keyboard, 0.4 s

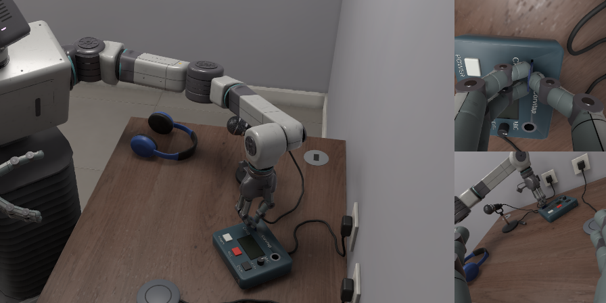R -398 849 957, 98 7 16, 12 40 -91, 126, tips 0 -75 146, 12 74 147, -12 74 147. L 92 1015 1034, -4 100 -2, 89 5 45, 0, tips 0 6 144, 12 -7 146, -12 -7 146. Camera 1088, 2 61 79, 100 -3 0

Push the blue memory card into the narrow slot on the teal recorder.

L> a2 f1
